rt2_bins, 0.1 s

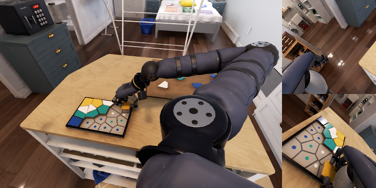R 340 -383 31, 0 0 -100, 93 35 0, 20, tips 16 22 107, 17 69 108, 6 45 66, -10 42 58, -22 41 53. L 610 -9 232, 0 0 -100, -100 0 0, 96, tips 15 12 123, 21 -106 124, 4 -106 125, -13 -107 122, -28 -104 102. Base. Head -61 44. Camera 90 -72 496, 35 -63 -70, -88 -48 0

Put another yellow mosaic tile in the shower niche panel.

0 128 129 127 128 128 128 242 128 128 128 128 128 128 128 128 128 128 128 128 128 128 128 128 128 128 128 128 128 0 128 128 128 128 128 128 128 128 128 128 128 128 128 128 128 128 128 128 128 128
